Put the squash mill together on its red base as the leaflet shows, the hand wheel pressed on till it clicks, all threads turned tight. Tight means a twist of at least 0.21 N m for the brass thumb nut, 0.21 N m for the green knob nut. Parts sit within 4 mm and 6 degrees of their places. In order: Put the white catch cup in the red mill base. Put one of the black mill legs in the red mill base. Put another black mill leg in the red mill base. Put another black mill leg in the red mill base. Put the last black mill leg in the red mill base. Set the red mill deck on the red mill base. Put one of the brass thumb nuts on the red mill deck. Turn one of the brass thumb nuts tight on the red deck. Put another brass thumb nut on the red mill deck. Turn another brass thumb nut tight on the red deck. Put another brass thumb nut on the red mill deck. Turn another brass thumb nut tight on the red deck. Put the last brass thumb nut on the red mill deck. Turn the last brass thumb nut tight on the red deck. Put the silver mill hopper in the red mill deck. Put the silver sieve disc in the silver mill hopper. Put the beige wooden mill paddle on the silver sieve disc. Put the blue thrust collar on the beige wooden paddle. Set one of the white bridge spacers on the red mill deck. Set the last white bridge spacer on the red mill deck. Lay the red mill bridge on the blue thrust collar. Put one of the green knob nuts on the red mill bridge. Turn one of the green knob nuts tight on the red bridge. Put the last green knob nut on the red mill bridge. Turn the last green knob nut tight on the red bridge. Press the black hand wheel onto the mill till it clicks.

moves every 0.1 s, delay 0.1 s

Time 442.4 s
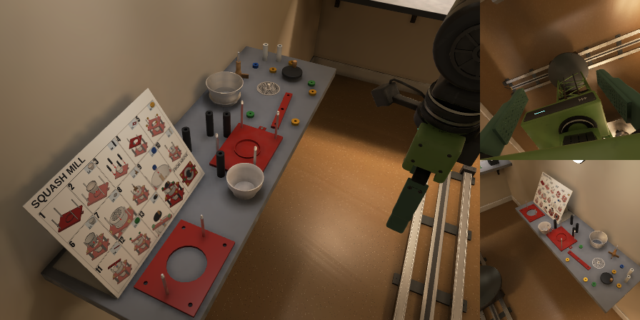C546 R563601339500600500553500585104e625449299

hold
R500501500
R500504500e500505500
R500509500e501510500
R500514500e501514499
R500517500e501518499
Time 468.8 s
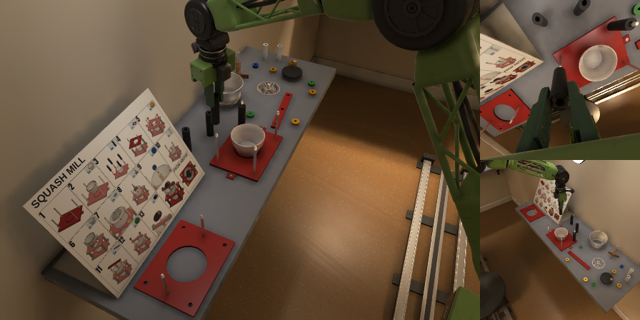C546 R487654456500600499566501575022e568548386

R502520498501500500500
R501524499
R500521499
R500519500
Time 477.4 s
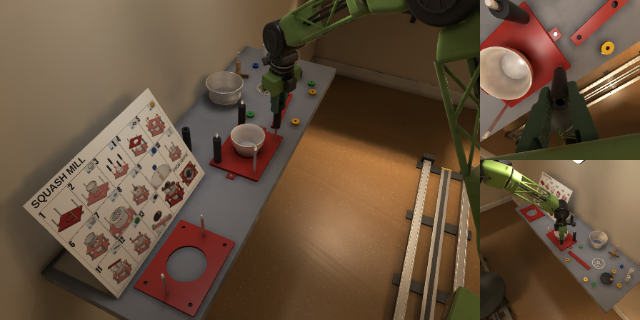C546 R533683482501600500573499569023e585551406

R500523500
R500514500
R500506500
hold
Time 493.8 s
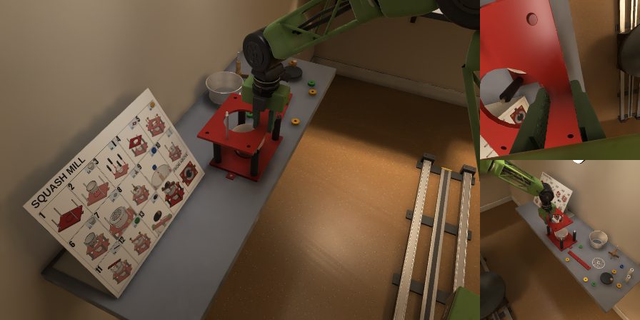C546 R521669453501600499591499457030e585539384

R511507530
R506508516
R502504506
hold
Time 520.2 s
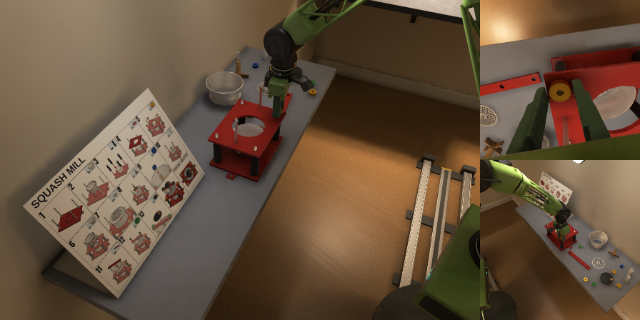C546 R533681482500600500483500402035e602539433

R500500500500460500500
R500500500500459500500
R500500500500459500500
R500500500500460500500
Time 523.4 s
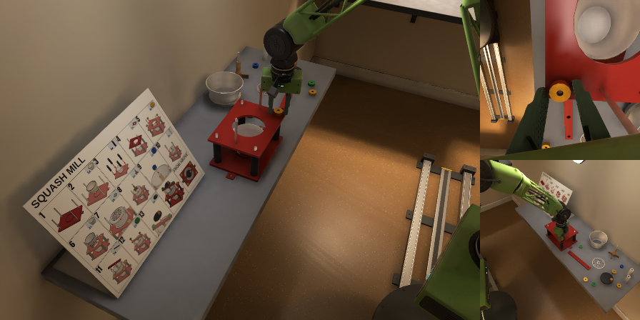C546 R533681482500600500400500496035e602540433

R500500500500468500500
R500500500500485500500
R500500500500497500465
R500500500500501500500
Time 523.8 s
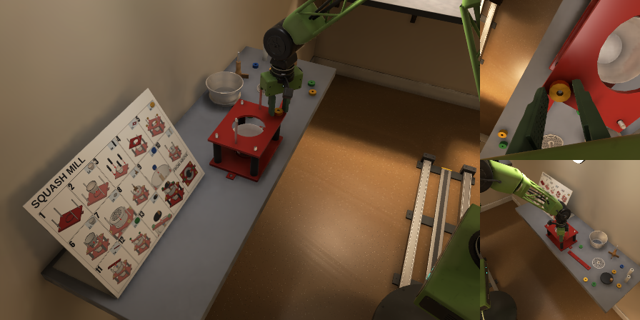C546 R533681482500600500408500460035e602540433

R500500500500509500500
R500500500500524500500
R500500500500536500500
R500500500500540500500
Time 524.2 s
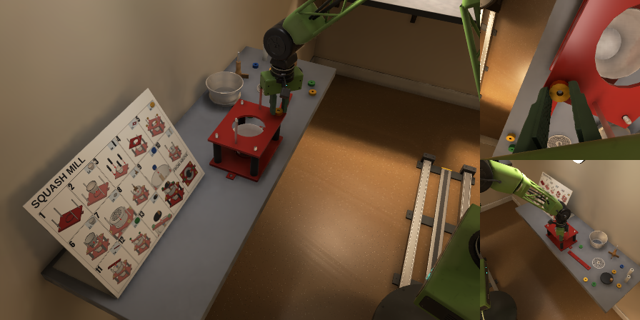C546 R533681482500600500401500484025e602540433

R500500500500540500500
R500500500500540500500
R500500500500541500500
R500500500500541500500
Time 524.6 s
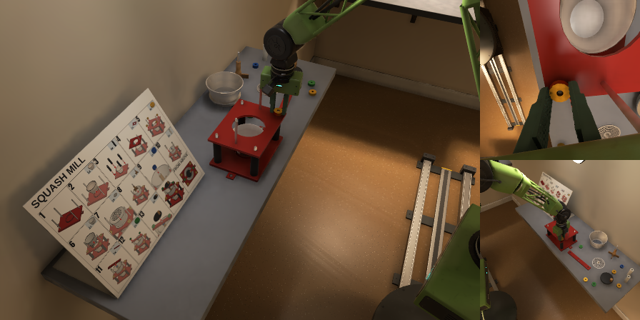C546 R533681482500600499410500544025e602540433

R500500500500540500500
R500500500500540500500
R500500500500541500500
R500500500500541500500
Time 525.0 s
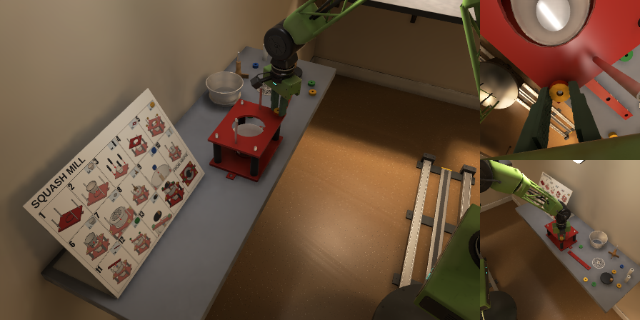C546 R533681482500600500452500588025e602540433

R500500500500540500500
R500500500500540500500
R500500500500540500500
R500500500500540500500
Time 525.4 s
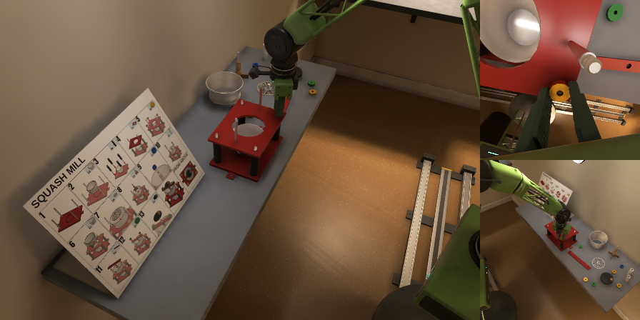C546 R533681482500600500511500599025e603539433

R500500500500541500500
R500500500500541500500
R500500500500540500500
R500500500500540500500
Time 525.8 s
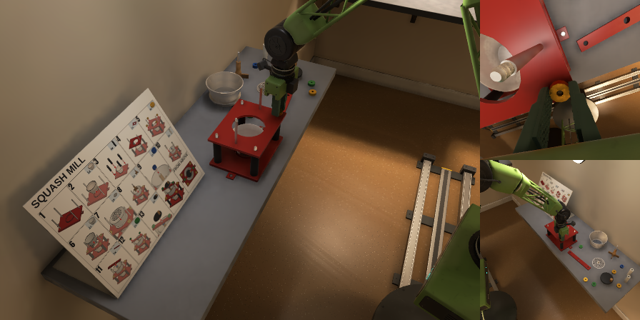C546 R533681482499600500567500574025e603539433

R500500500500540500500
R500500500500540500500
R500500500500541500500
R500500500500541500500
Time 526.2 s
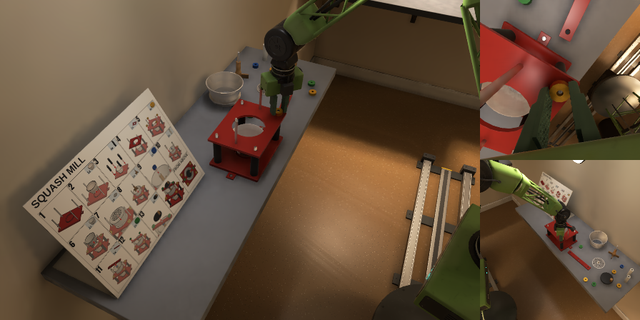C546 R533681482500600500597500523025e602539433

R500500500500540500500
R500500500500540500500
R500500501500541500500
R500500501500541500500
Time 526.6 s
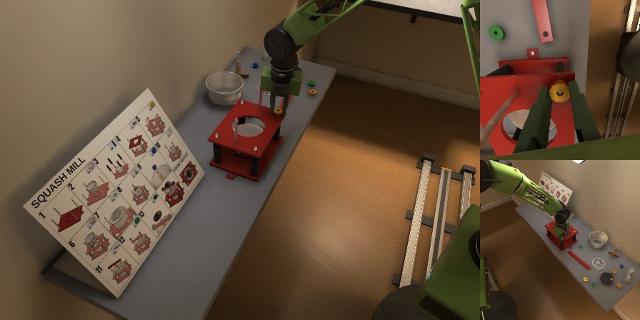C546 R533681482500600500592500462025e602540433

R500500500500540500500
R500500500500540500500
R500500500500540500500
R500500500500540500500
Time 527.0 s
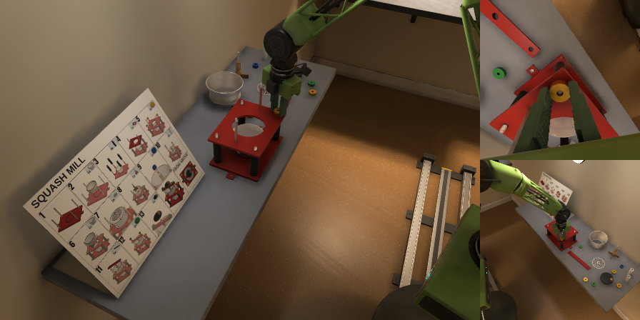C546 R533681482500600500553500415025e602540433

R500500500500541500500
R500500500500541500500
R500500500500540500500
R500500500500539500500
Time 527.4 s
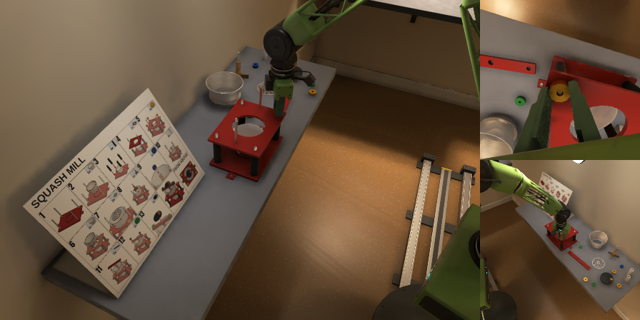C546 R533681482500600500495500400025e602540433

R500500500500527500500
hold
hold
R500500500500500500510
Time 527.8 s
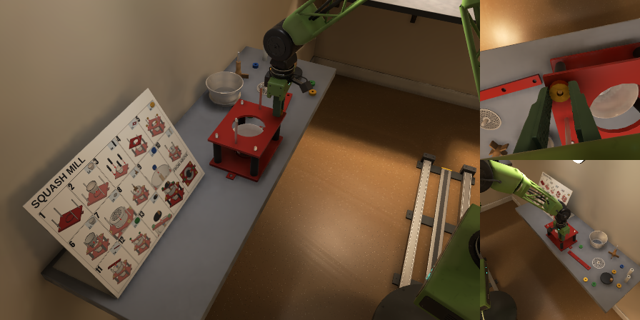C546 R533681482500600500464500407025e602540433

R500500500500496500500
R500500500500482500500
R500500500500468500500
R500500500500461500500
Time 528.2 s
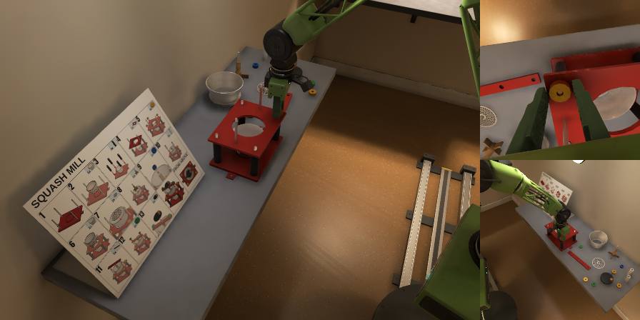C546 R533681482500600500482500402035e602540433

R500500500500459500500
R500500500500460500500
R500500500500460500500
R500500500500461500500
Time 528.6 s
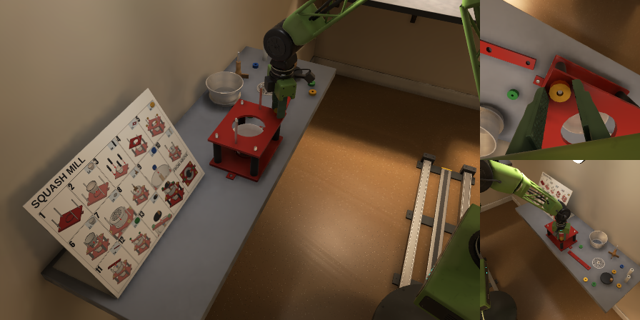C546 R533681482500600501542500409035e602540433

R500500500500461500500
R500500500500461500500
R500500500499461500500
R500500500499461500500
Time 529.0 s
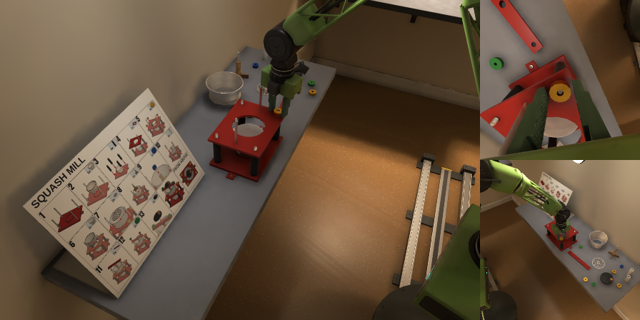C546 R533681482500600500586500448035e602540433

R500500500500461500500
R500500500500461500500
R500500500500461500500
R500500500500461500500
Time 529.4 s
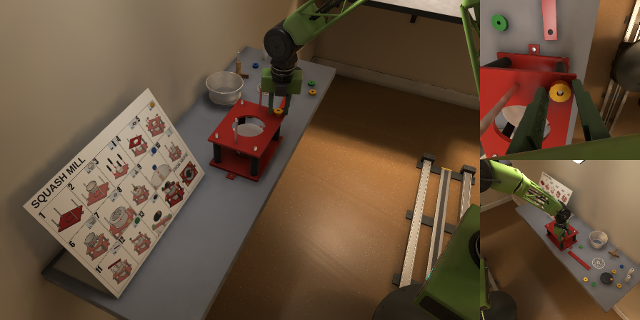C546 R533681482500600500600500505035e602540433

R500500500500460500500
R500500500500460500500
R500500500500460500500
R500500500500459500500
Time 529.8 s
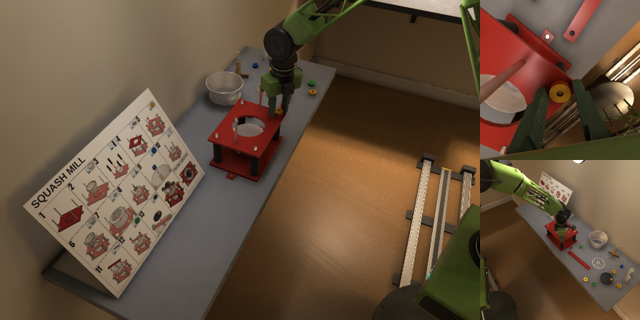C546 R533681482500600500579500561035e602540433

R500500500500459500500
R500500500500467500500
R500500500500484500500
R500500500500497500465
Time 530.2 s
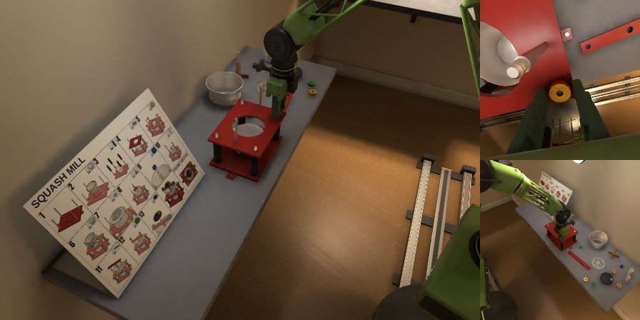C546 R533681482500600500537500593035e602540433

R500500500500502500500
R500500500500508500500
R500500500500521500500
R500500500500532500500
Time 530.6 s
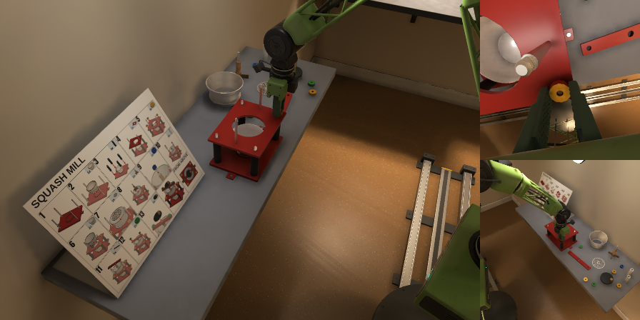C546 R533681482500600500545500589025e602540433

R500500500500537500500
R500500500500538500500
R500500500500538500500
R500500500500538500500
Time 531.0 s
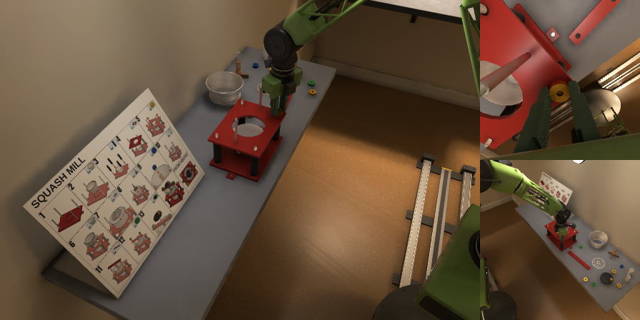C546 R533681482500600500586500552025e602540433

R500500500500538500500
R500500500500537500500
R500500500500537500500
R500500500500538500500
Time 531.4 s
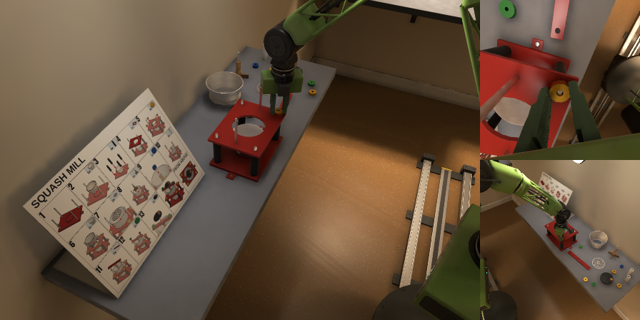C546 R533681482500600500600500497025e602540433

R500500500500538500500
R500500500500538500500
R500500500500538500500
R500500500500538500500
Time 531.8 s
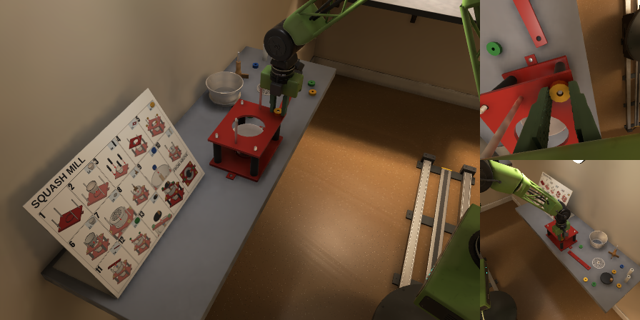C546 R533681482500600500582500443025e602540433

R500500500500538500500
R500500500500532500500
R500500500500518500500
hold
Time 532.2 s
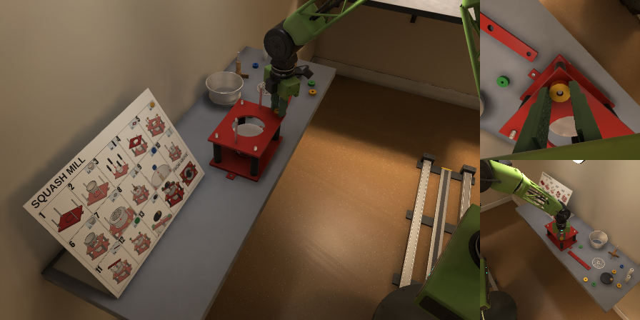C546 R533681482500600500547500412026e602540433

hold
R500500500500515500500
R500500500500526500500
R500500500500519500500
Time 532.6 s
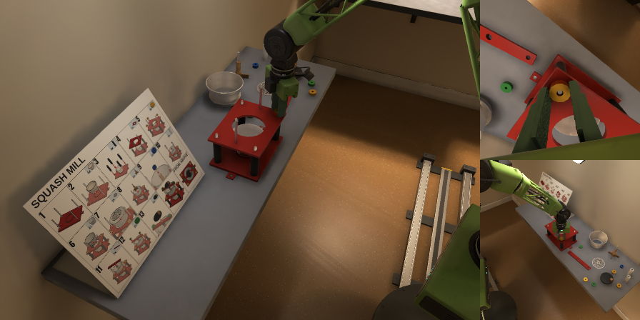C546 R533681482500600500533500406027e602540433

hold
R500500500500502500500
hold
R500500500500501500513
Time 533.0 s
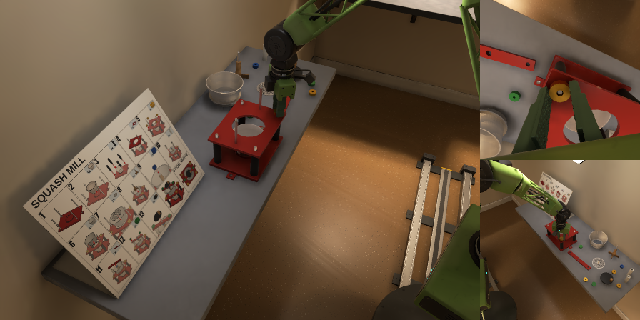C546 R533681482500600500523500403027e602540433

hold
hold
hold
R500499501
R500490501500499500500
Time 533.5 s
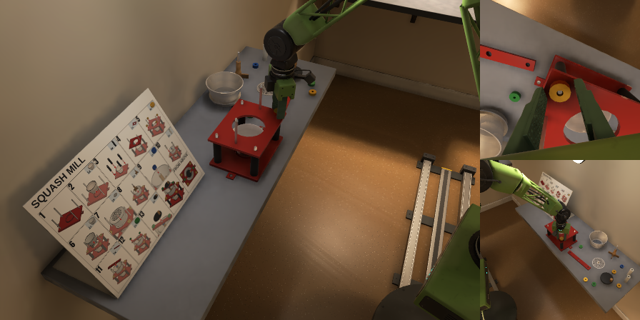C546 R533681482500600500522500402040e602540433

R502481504500497500500
R508478513500489500500
R515482525500481500500
R520489534500474500500
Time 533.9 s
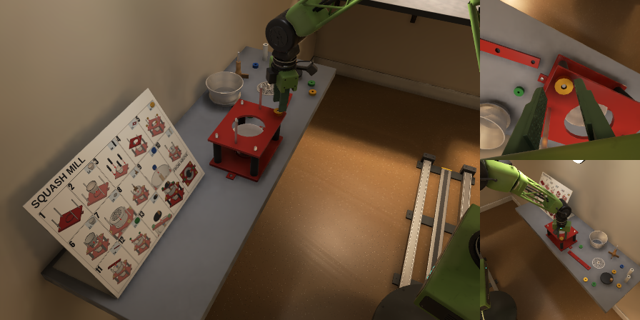C546 R535674486500600500533500406040e608537433

R523495538500470500500
R524501541500468500500
R525505542500467500500
R525510542501467500500
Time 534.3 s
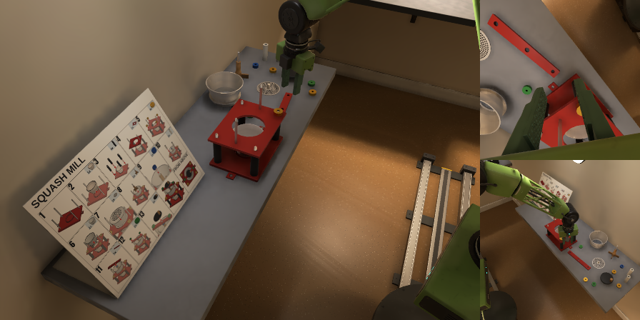C546 R545672503499600500572500430040e613538442

R524515542501467500500
R524519541500467500500
R524524541500467499500
R524527540501468499500
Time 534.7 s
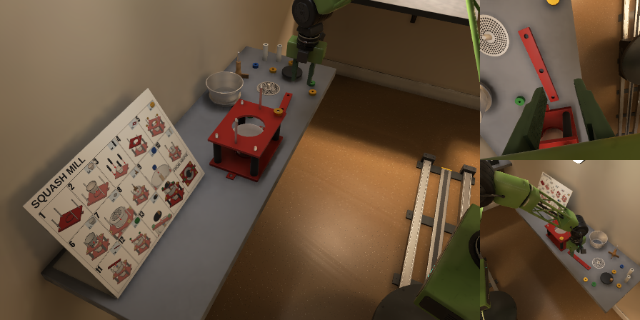C546 R556679521499600499596500473040e614544455

R523529539501469500500
R522529537500471500500
R520528534500473500500
R516522527501478500500
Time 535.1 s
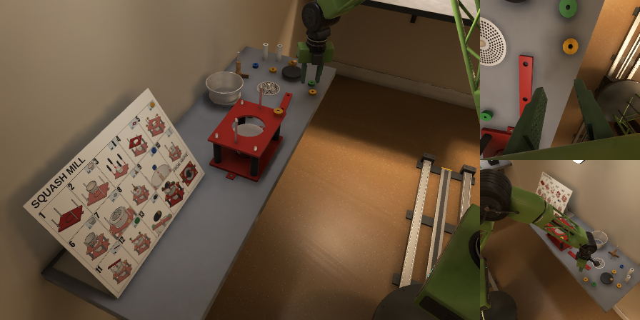C546 R566692538500600499598500519040e615552470

R511515518501485500500
R506508510500492500500
R502504504500497500500
R500501501
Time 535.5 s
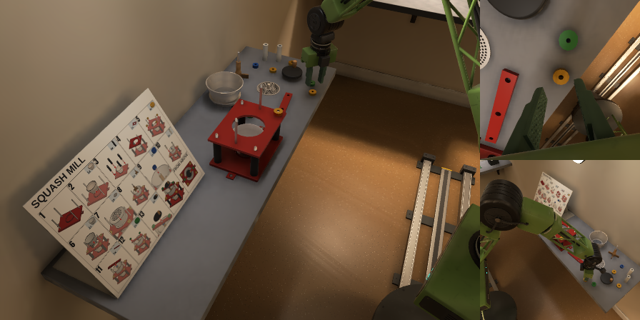C546 R570698545500600499593501538040e616555475

hold
hold
R500507499
R500514499
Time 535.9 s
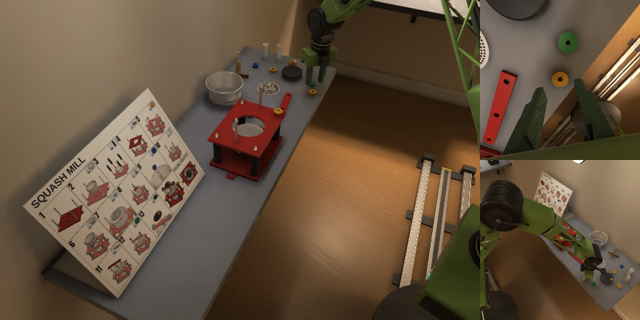C546 R570698545500600500592500538040e615555475

R500520500
R500522500
R500519500
R500512499
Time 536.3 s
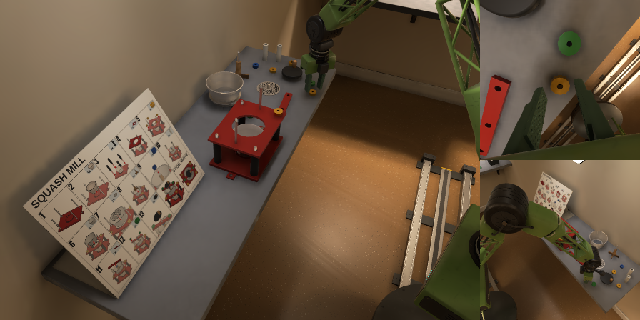C546 R570707545500600500593500538040e613559479

R501504499501500500500
hold
R500500500
R499500500500500500460
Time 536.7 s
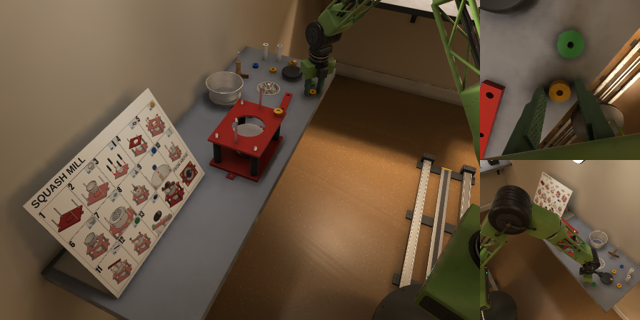C546 R571709545500600501593500538040e612560480

hold
R500500500
hold
hold
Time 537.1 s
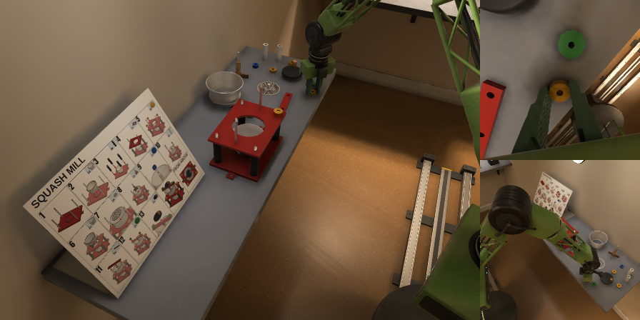C546 R570709545500600501593500538027e612560480

hold
hold
hold
R500490500
R499480499500497500500
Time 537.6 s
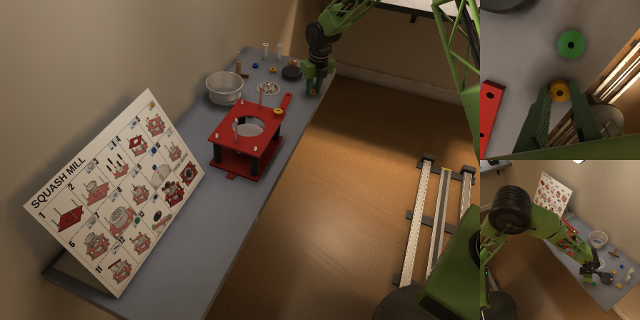C546 R570708545500600500593500538026e613559479

R493471494500489500500
R486469490500480500500
R481469485500472500500
R479472483500467500500
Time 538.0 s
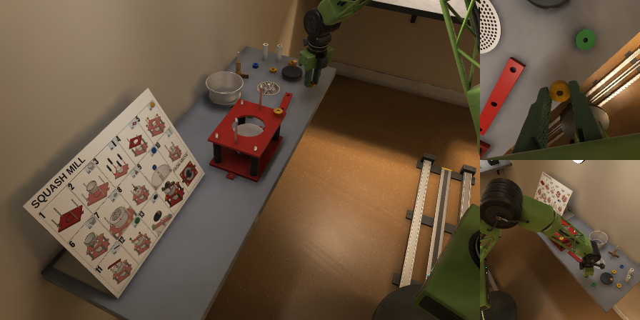C546 R565695541500600501578500562026e614553471

R477475482500465500500
R477475483500464500500
R477476482500464500500
R477478482500465500500
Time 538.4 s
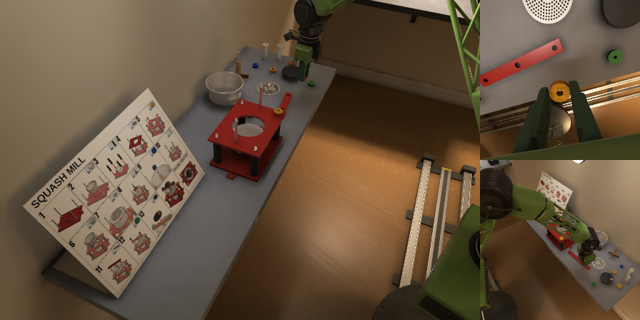C546 R555684533500600501535499594026e612548462

R477478482499465500500
R477479482499465500500
R477481482500465500500
R477482482500465500500
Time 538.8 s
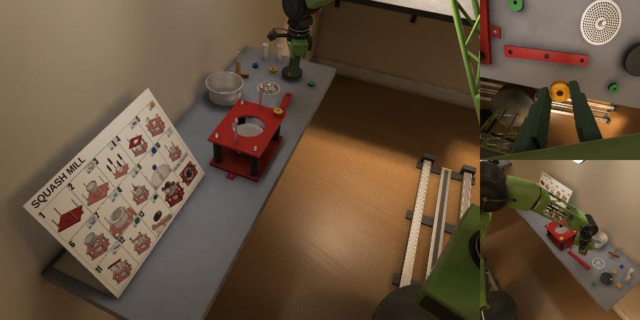C546 R545674525500600500482500598026e609545455

R477483482500464500500
R477485483500464500500
R477486482500465501500
R477489482500465500500
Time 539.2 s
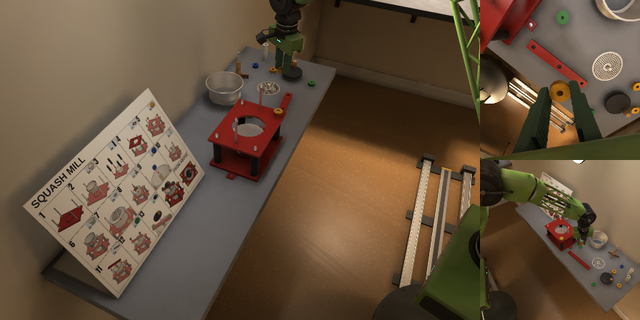C546 R535667517500600500433500575026e606544449

R477491482500465500500
R477493482499465500500
R478494482499465500500
R477497482500465500500
